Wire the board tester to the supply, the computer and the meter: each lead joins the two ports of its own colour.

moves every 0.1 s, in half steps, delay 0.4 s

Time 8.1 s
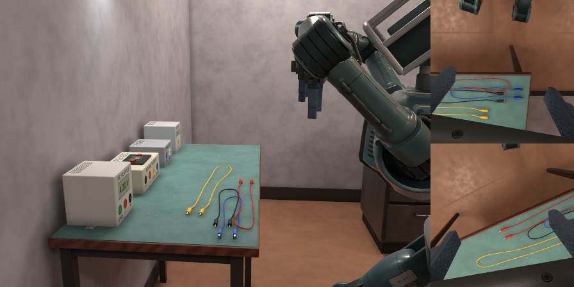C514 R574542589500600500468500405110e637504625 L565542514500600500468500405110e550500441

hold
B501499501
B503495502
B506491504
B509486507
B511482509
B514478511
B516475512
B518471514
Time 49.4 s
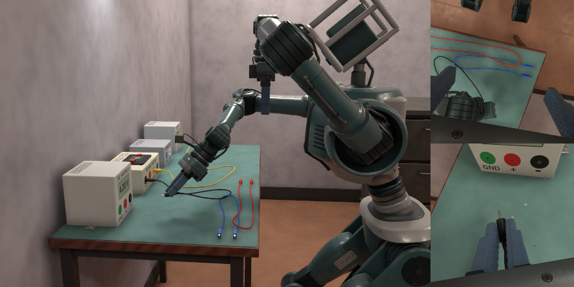C514 R462605541431571487481500598011e526549617 L535542531500600500489500401110e537500457

R472520504
R490508500
hold
hold
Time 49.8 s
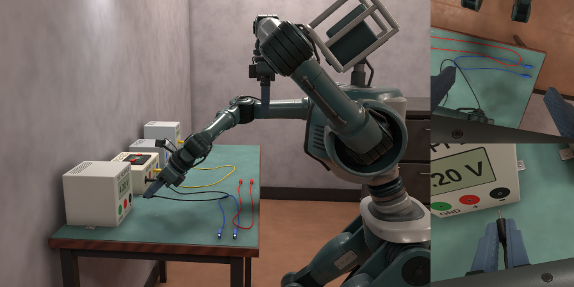C514 R446610547430571507511500599011e524555605 L535542530500600500489500401110e537500457

R494496502500500500500
R487492506
R484494505
R484498502
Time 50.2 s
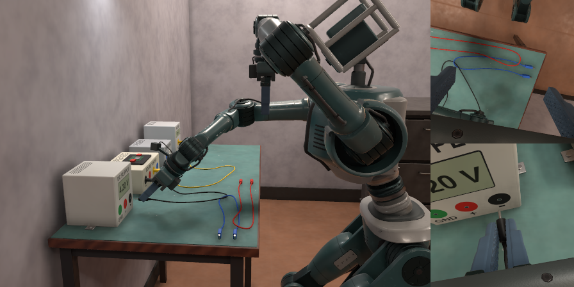C514 R445611547430571507510500599011e524555604 L535542530500600500489500401110e537500457

R486500501498500501500
R484498500500500503500
R478498502
R470496503501500504500
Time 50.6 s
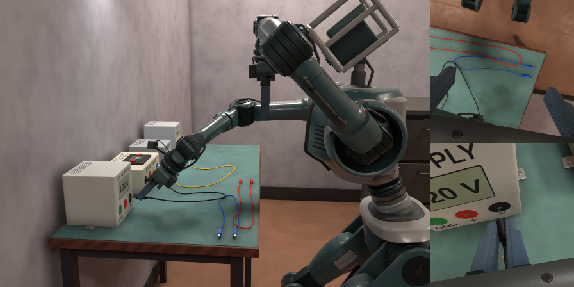C514 R442610548430571507510500599011e524555603 L535542531500600500489500401110e537500457

R464496506
R459496507499500508500
R467500506
R472498507
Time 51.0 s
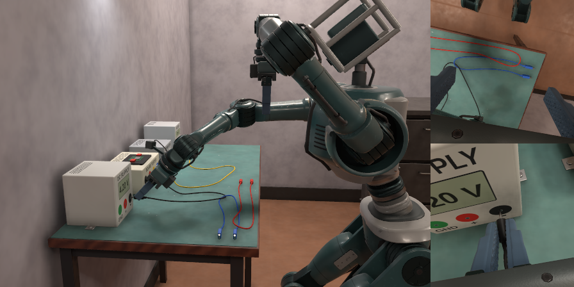C514 R441610548431572508511500599011e524556601 L536542531500600500489500401110e537500457

R484500505499500506500
R494500505500500503500
R495500504
hold
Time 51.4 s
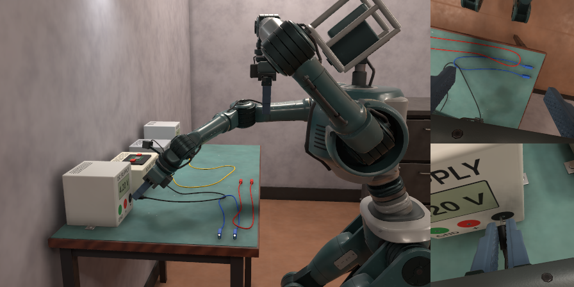C514 R439610548431572508511500599011e524556600 L536542531500600500489500401110e537500457

hold
R508500501500500500500
R520498497e500486510
R519498495e501486507
Re501500504
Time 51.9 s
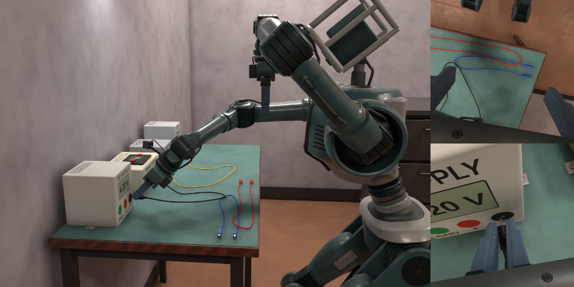C514 R439610548430571507511501599011e524556601 L535542530500600500489500401110e537500457

hold
hold
hold
hold
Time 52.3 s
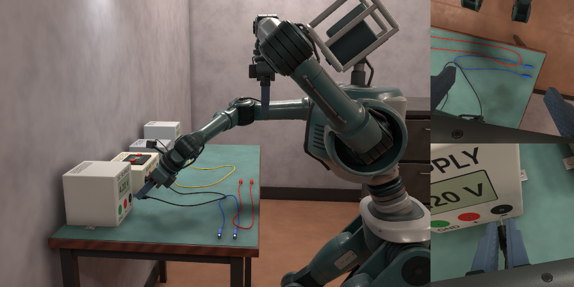C514 R442609547430571507511501599011e524554603 L535542530500600500489500401110e537500457

R520502497500500503500
R545502493501500507500
R571506487503500513500
R586512486504500515500
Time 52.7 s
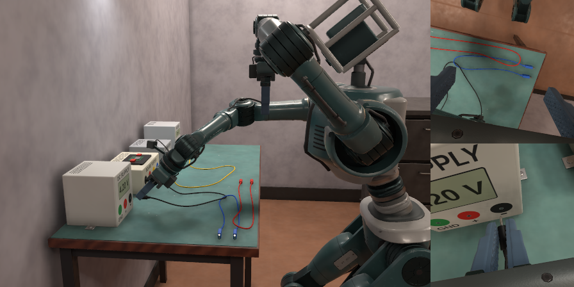C514 R442609547430571507511501599011e524555603 L535542530500600500489500401110e537500457

R570528488501500512500
R538542493501500507500e502518499
R516542498
R506528498500500500514
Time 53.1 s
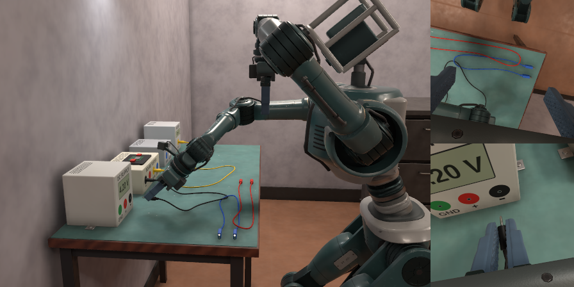C514 R454610545425566507510501599011e524555608 L535542531500600500489500401110e537500457

R502514499
R500504500
hold
R500496500
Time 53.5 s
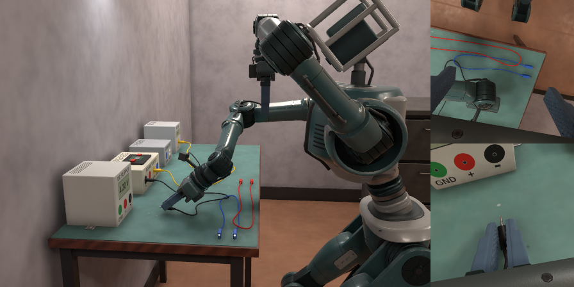C514 R462618544422562508510500599012e525559607 L535542530500600500489500401110e537500457

R501480502
R508462501500500497500
R531454501500500490500
R554458501499500486500
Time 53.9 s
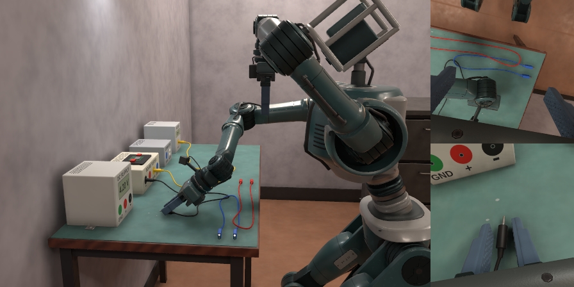C514 R462619544422562508510501599025e525559607 L535542530500600500489500401110e537500457

R557472501499500486500
R544488501499500488500e499484508
R524496501
R508500501500500497500
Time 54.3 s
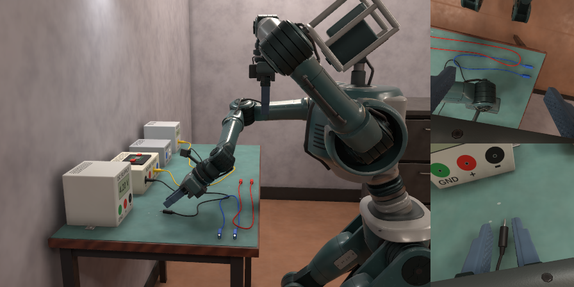C514 R466611544425566508510500599025e525553610 L535542530500600500489500401110e537500457

R500500500
hold
hold
hold
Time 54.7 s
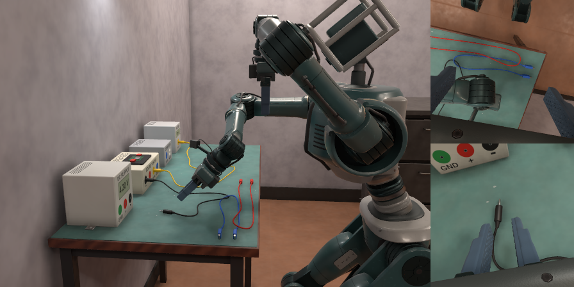C514 R475608544430571507510501599025e525551612 L535542530500600500489500401110e537500457

R511488514500498500500
R525474531500494500504 L500502500500498500497
R538458554501488502500 L494508502500488497500
R550448570501484502503 L487516506499474493491
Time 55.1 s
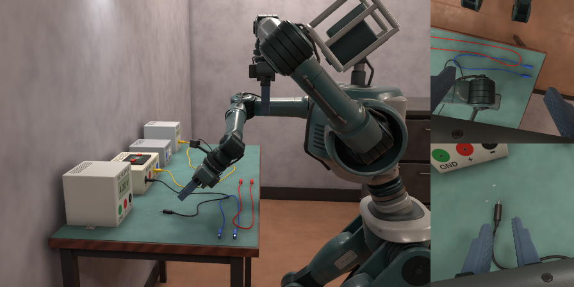C514 R474608544430571507510500599025e525551612 L535542530500600500489500401110e537500457

R556440578500482500500e550456606 L478526507500458490500
R557438579500482500500e563456606 L473534508502446486494
R556440578500484500500e573464603 L471538508503440485500
R554444572502484499503e580472595 L468540508504438486493
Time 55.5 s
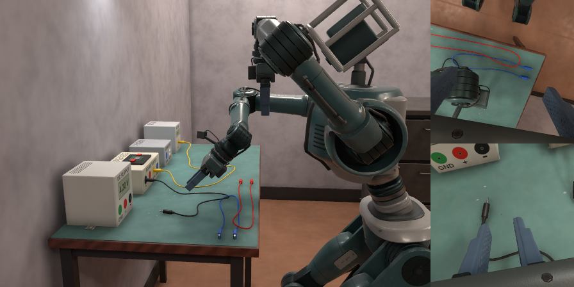C514 R482600555429571501502500600031e530545627 L534544531502600500499500400101e536500457

R543456558502486499500e571480571 L466540509507436487500
R528472539500492500500 L466538509510438487494
R512486519500496500500 L465540507511438489500
L465540507513438490493e503514478
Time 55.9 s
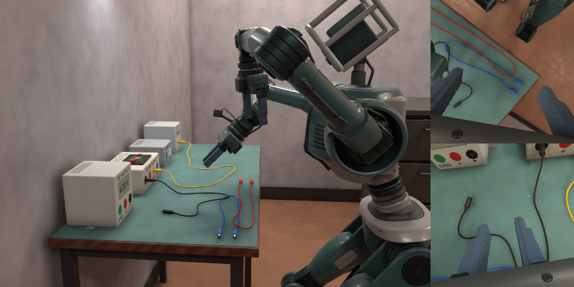C514 R493588569429570493491500600034e541539644 L528551533511599504537500407090e534502457

R500500500 L465540507513436490500
L465538507512436493494
L465540507515438496500
R500500500 L465540507516438498493
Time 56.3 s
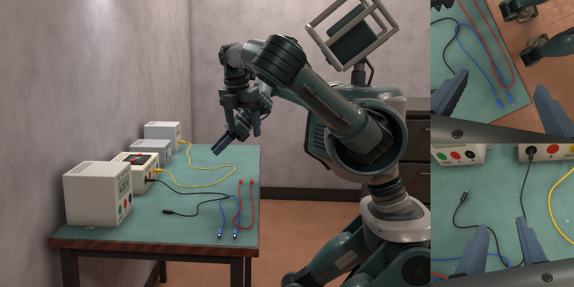C514 R499583576430570489485500599034e553536655 L520561535515597520579500439074e533507452

L464540506516436498500e512498483
L464538506516436500494e515488490
L464538506517436502500e516482498
L464538503515438503493
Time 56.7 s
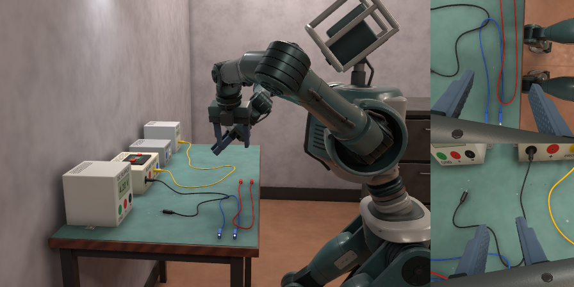C514 R499583576430570489485500599034e553536655 L512570536506593536599500483061e534509447

L464538503514440504500e509472521
L467536503513440507494e509462541
L471534502512446509500e511450560
L477528503511454507500e502468554
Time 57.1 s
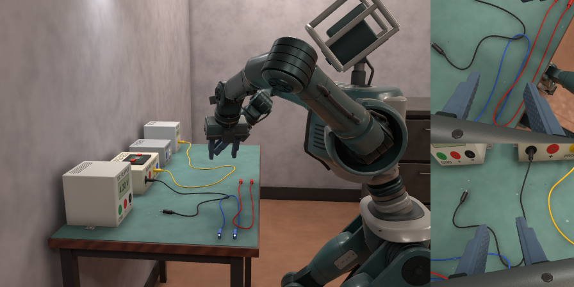C514 R499583576430571489485500599034e553536655 L504579537485588545595500531048e537505446

L478528502508456507493e478506530
L473532501507450509500e449548510
L467536503510440513494e431578509
L461538502511436514500e434574532
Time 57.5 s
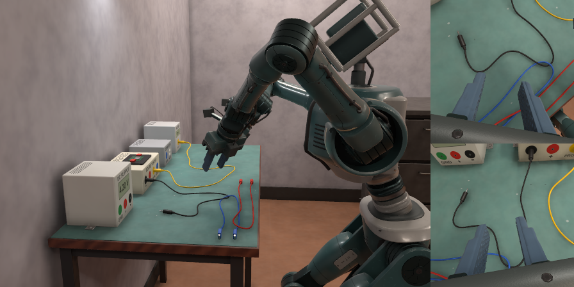C514 R499583577430570489485500599034e553536655 L498586538463583542576500565042e539498457

L460540504510436515496
L445550508506446513500
L427562511503458510500e457556575
L432556508502476506500
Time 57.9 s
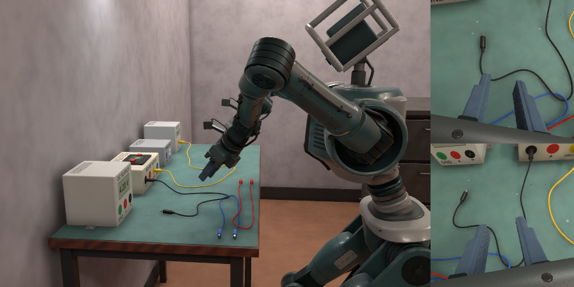C514 R499583576430571489485500599034e553536655 L491594538442577527542500591029e526511461

L451538506500492503500
L472520504
L491506502500500500500
hold
